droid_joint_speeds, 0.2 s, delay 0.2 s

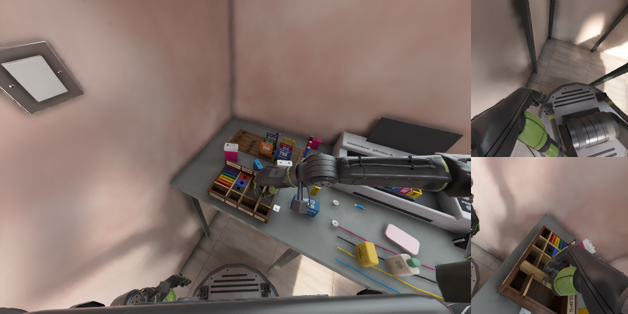R joints 91 58 -111 130 61 -35 24, 365 -105 858, 4 7 -100, 50 86 8, 0, tips 15 42 124, 23 54 125, 6 54 125, -10 42 56, -22 42 51. L joints -44 12 5 106 42 -55 7, 109 187 556, -40 -54 -74, -85 -8 52, 96, tips 15 12 123, 21 -106 124, 4 -106 125, -13 -107 122, -28 -104 102. Torso joints 376. Base. Head -2 48. Camera 98 -3 1344, 67 -2 -74, -3 -100 0

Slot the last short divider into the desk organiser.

[-0.14, -0.03, -0.01, -0.05, -0.19, 0.05, 0.07, 1.00, 0.000, 0.000, 0.000, 0.000, 0.000, 0.000, 0.000, 0.000, 0.000, 0.000, 0.000, 0.000, 0.000, 0.000, 0.000, 0.00, 0.00, 0.00, -0.01, 0.00, 0.00, 0.00, 0.00, 0.000, 0.000, 0.000, 0.000, 0.000, 0.000, 0.000, 0.000, 0.000, 0.000, 0.000, 0.000, 0.000, 0.000, 0.000, 0.002, 0.000, 0.000, 0.00, 0.00, 0.00]
